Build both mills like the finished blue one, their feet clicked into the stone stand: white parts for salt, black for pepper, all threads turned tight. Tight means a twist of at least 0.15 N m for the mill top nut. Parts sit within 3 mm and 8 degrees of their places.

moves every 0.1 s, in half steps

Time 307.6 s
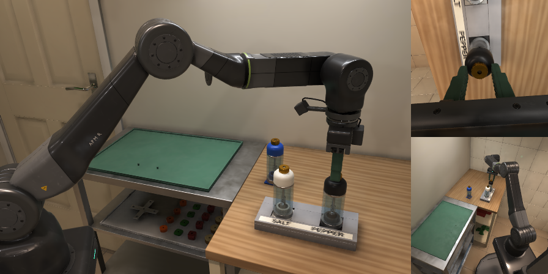C525 R566610419499600500540500592034e476530414

hold
R498500499501500498466
R498502499
R498502499
R497502501
R498504499500508500500
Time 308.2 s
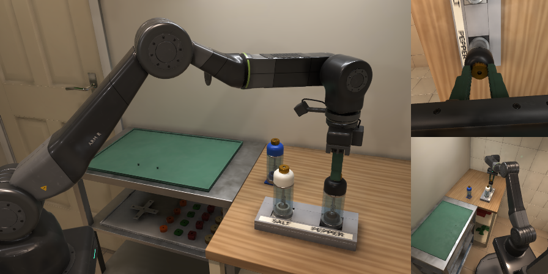C525 R566610419500600500540500592024e476530414

R498506499500546500500
R498506499500588500500
R498508499500608500500
R498508499500610500500
R496508498500610500500
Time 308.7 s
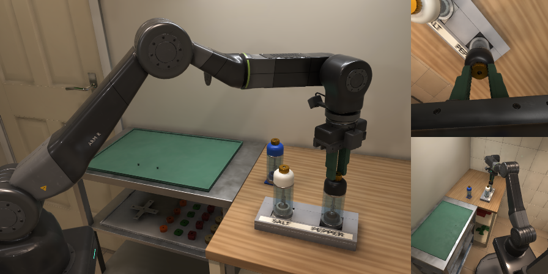C525 R566610419500600500592500539024e476530414

R496508498500610500500
R496508498500610500500
R496508498500610500500
R496508498500610500500
R496508500500612500500
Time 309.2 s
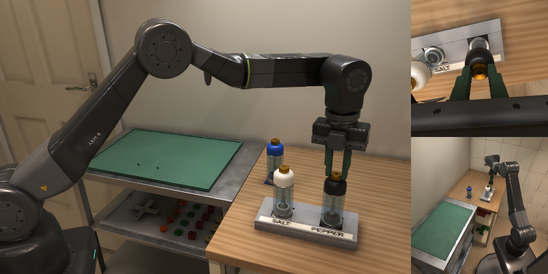C525 R566610419501600500580499440024e476530414

R496508500500612500500
R496508500502610501500
R496508500502610501500
R496508500501610503500
R496508500501610503500
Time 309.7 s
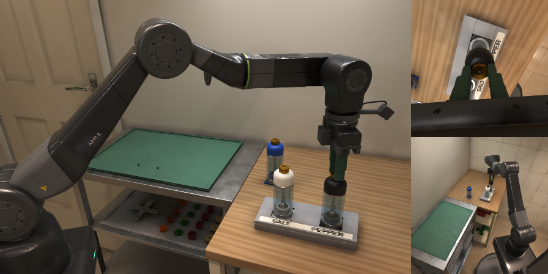C525 R567610419500600500489500401024e476530414

R496506500502610501500
R496506500500610500500
R496506500500610500500
R496508500500610500500
R496508500502612501500
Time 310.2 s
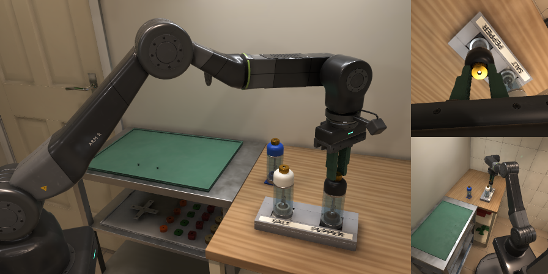C525 R566610419500600499409500459024e476530414

R496506500500612500500
R496506500500610500500
R497506501500610500500
R497506501500610500500
R497506501500610500500
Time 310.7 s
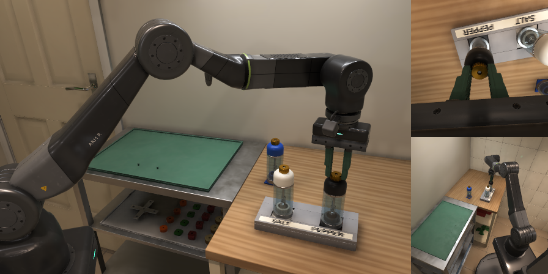C525 R566610419500600500419500559024e476530414

R497506501500604500510
R497506501500564500500
R497506501500522500500
hold
R496498498501494498500
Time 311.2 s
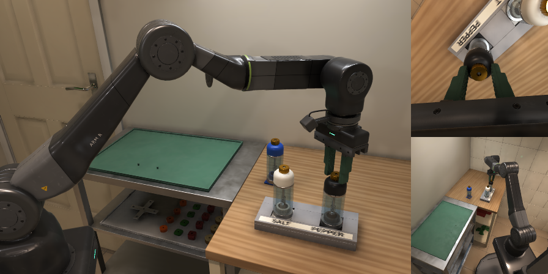C525 R566612419499600500457500590034e476530414

R496496498501454498500
R498498499500412500500
R498498499500394500500
R498498499500392500500
R498496499500392500500
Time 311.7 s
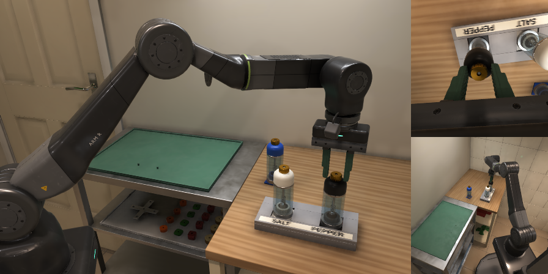C525 R566611419500600500407500536034e476530414

R497498501500390500500
R497498501500390500500
R498498499500392500500
R498498499500392500500
R498498499500390500500
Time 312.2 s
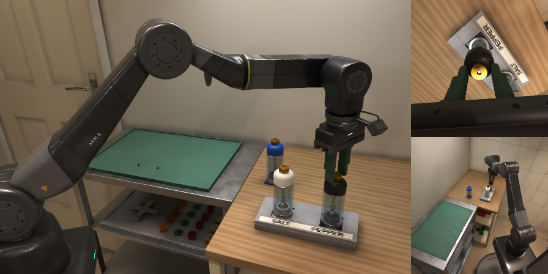C525 R566611419500600500422500437034e476530414

R498496499500390500500
R498496499500392500500
R498498499500392500500
R498498499500390500500
R498498499500390500500
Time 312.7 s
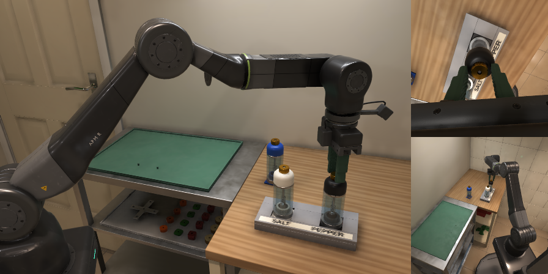C525 R566611419500600500505500400034e476530414

R498498499500392500500
R497498501500392500500
R497498501500392500500
R498496499500390500500
R498496499500390500500
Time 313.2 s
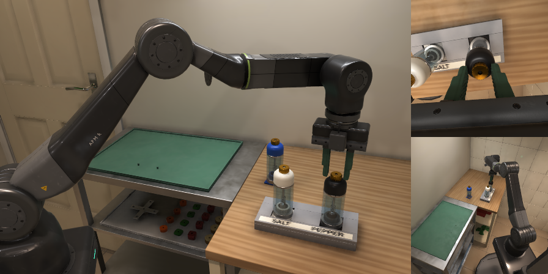C525 R566610419500600500593500463034e476530414

R498498499500392500500
R498498499500392500500
R498498499500390500500
R496498498500390500500
R496496498501392498500
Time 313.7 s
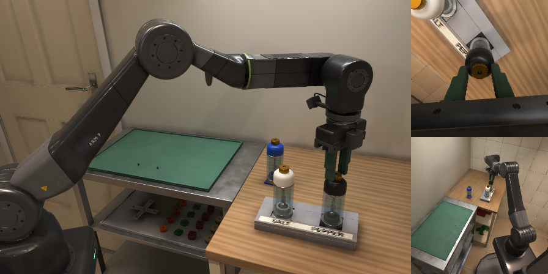C525 R566610419499600500578501562034e476530414

R497496501501400498500
R498498499500438500500
R498500499500478500500
R498498499
hold
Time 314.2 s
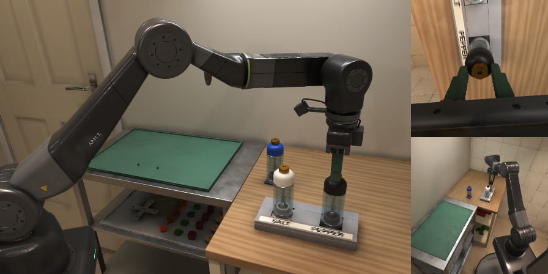C525 R566610419500600500540500592034e476530414

hold
R498500499
R498500499500500500466
R498502499
hold
R497502501
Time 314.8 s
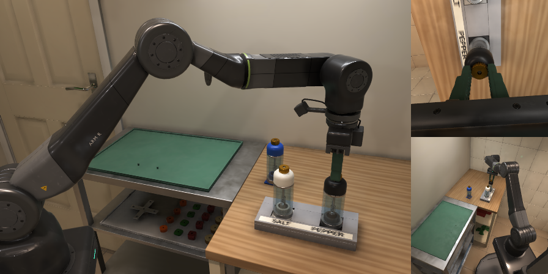C525 R566610419500600500540500592023e476530414

R498504499500508500500
R498504499500546500500
R498506499500588500500
R498506499500606500500
R498506499500610500500
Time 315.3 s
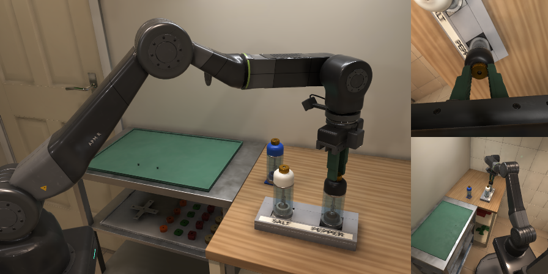C525 R566610419500600500582500557023e476530414

R496506498500610500500
R496506498500610500500
R496506498500610500500
R496506498500610500500
R496506498500612500500
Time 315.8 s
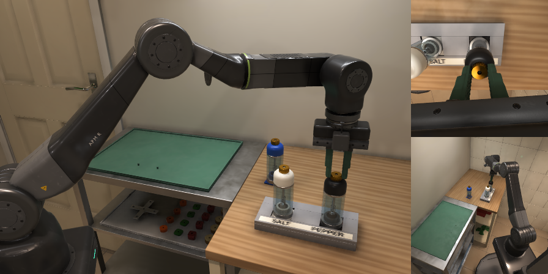C525 R566610419500600500591500458023e476530414

R496506498500612500500
R496506500500610500500
R496506500499610502500
R496506500499610502500
R496506500500610500500
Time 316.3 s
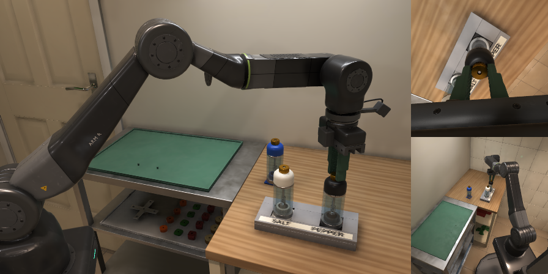C525 R567611419500600500509500400023e476530414

R496506500500610500500
R496506500502610501500
R496506500502610501500
R496506500500610500500
R496506500500612500500
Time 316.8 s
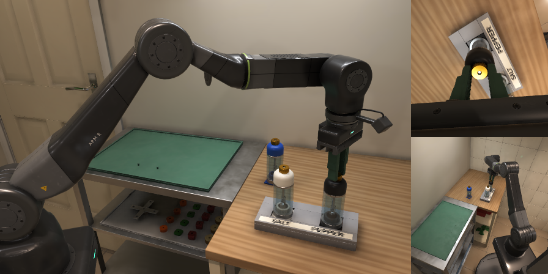C525 R566611419500600500419500441023e476530414

R496506500502612501500
R496506500502610501500
R496506500500610500500
R497506501500610500500
R497506501500610500500
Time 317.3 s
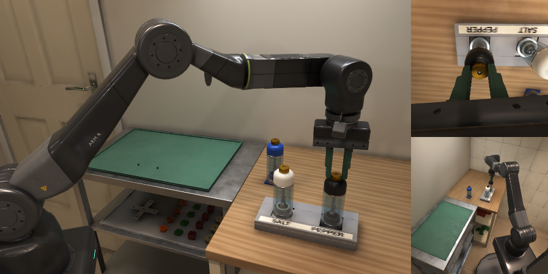C525 R566611419500600500405500531023e476530414

R497506501500610500500
R497506501500602500511
R497506501500564500500
R497506501500524500500
hold
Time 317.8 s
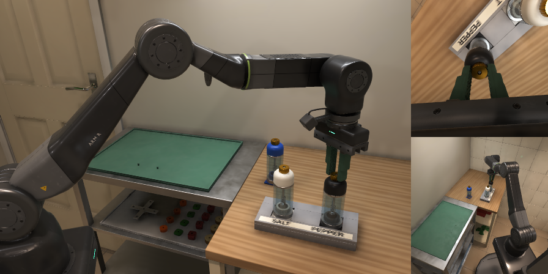C525 R566611419500600500457500590023e476530414

hold
hold
R496496498500492500500
R498496499500454500500
R498498499500412500500
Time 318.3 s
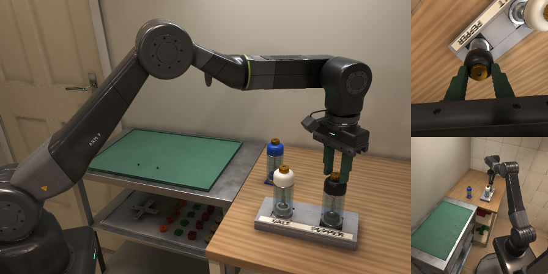C525 R566611419500600500444500583034e476530414

R498498499500394500500
R498498499500392500500
R498498499500392500500
R497498501500392500500
R497496501502390501500
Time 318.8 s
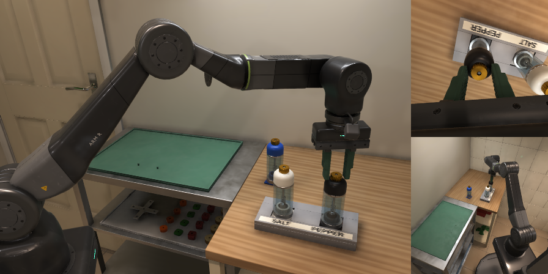C525 R566611419500600499400500495034e476530414

R498498499502390501500
R498498499500392500500
R498498499500392500500
R498498499500390500500
R498498499500390500500
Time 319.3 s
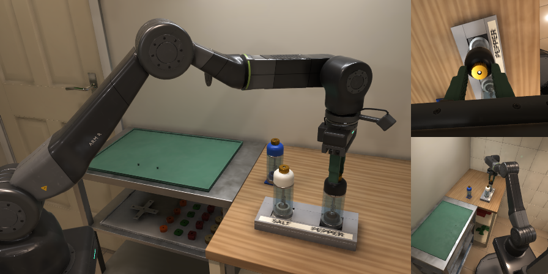C525 R566611419500600500454500411034e476530414

R498498499500392500500
R498496499500392500500
R496498498500390500500
R497498501500390500500
R497498501500392500500
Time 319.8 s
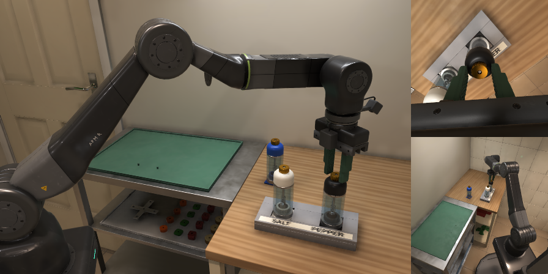C525 R566611419500600500554500416034e476530414

R498498499500392500500
R498496499500390500500
R498496499500390500500
R498498499500392500500
R498498499500392500500
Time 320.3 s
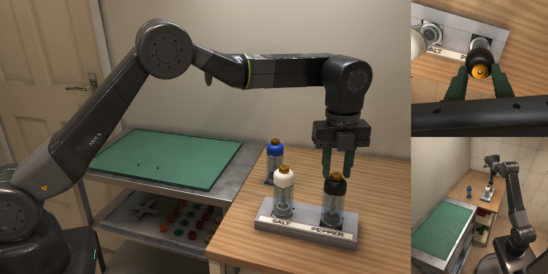C525 R566611419500600500600500504034e476530414

R498498499500392500500
R498498499500390500500
R497498501500390500500
R497498501501400498500
R498498499501438498500
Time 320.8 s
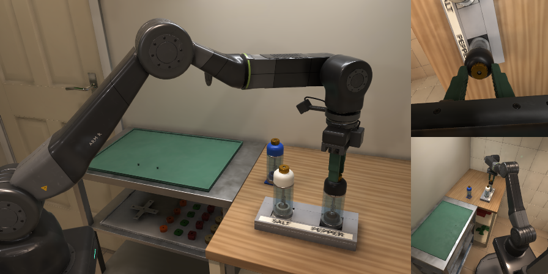C525 R566611419500600500549500587034e476530414

R496498498500478500500
R498498499
hold
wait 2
R498500499500500500466
hold
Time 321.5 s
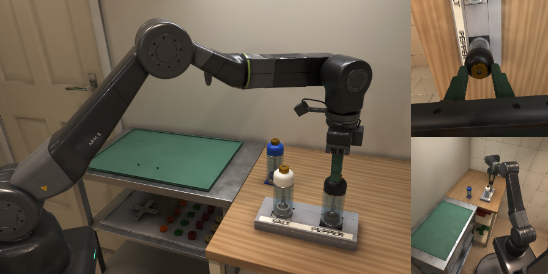C525 R566610419500600500540500592034e476530414

R498502499
hold
R497504501500508500500
R497506501500546500500
R498506499500584500500
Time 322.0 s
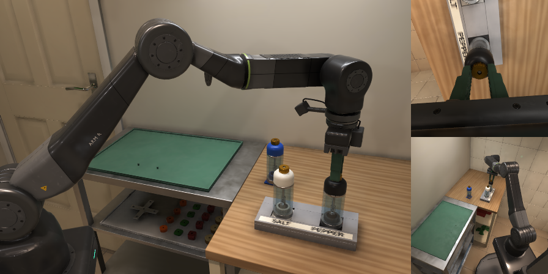C525 R566611419500600500553500585023e476530414

R498506499500602500500
R496506498500608500500
R496506498500608500500
R496506500500606500500
R496506500500606500500
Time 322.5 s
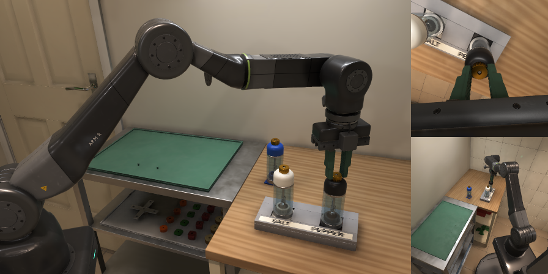C525 R566611419500600500600500502023e476530414

R496506498500608500500
R496506498500608500500
R496506498500608500500
R496506500500608500500
R496506500500606500500
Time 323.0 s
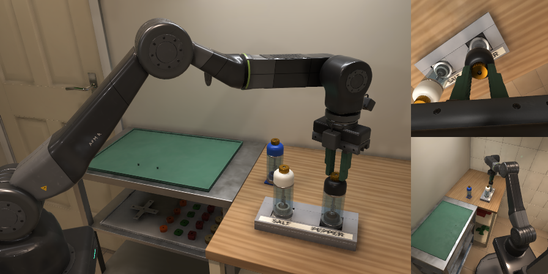C525 R566611419500600500554500416023e476530414

R496506500500606500500
R496506500500608500500
R496506500502608501500
R496506500502600501500
R496506500499562502500
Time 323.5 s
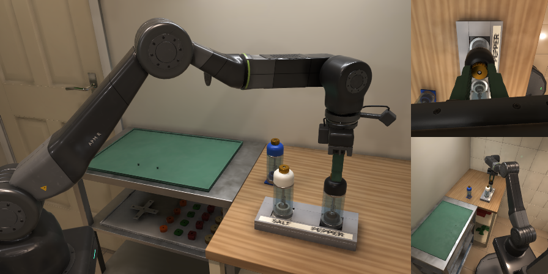C525 R566611419501600500460500408023e476530414

R496506500499522502500
hold
hold
R496506500500534500500
R496506500500566500500
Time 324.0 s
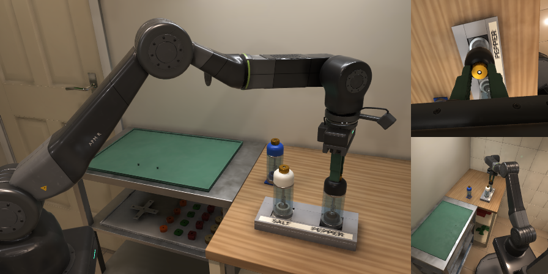C525 R566611419501600500443500418023e476530414

R496506500500578500500
R496506498502580501500
R498506499502580501500
R498506499499574502500
R496504498499548502500
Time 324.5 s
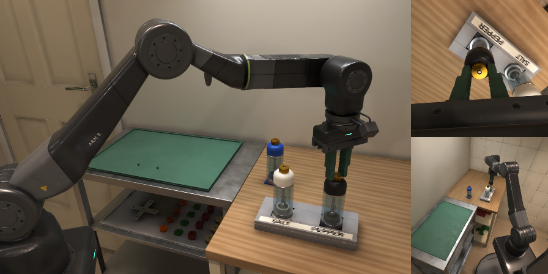C525 R566611419500600500404500474024e476530414

hold
hold
hold
R496504498500534500500
R496504498500560500500
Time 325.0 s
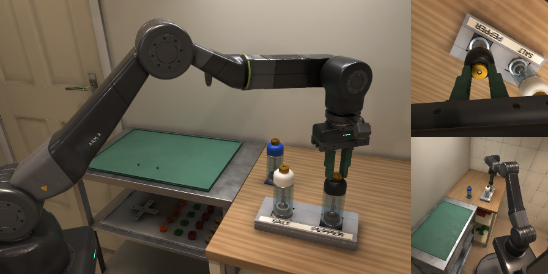C525 R566611419500600500400500490024e476530414

R496504498500542500500
R496502498500516500500
hold
hold
R494504499500500500500
R493504501500496500500
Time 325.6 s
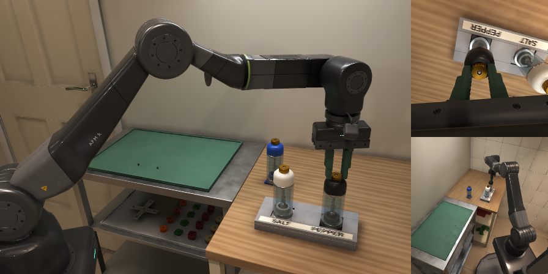C525 R566611419500600500400500508023e476530414

R493504501499494502500
hold
hold
R496504498
R501504498
